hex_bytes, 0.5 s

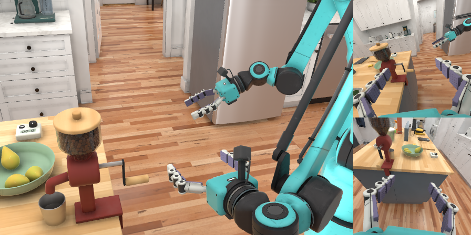R 74 582 1022, -87 45 -21, -18 9 98, 92. L 62 466 589, -41 21 89, 91 -2 42, 116. Camera 1696, 2 52 86, 100 -4 0

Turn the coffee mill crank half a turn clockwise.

7CA405B90866738742518800800800800800800000
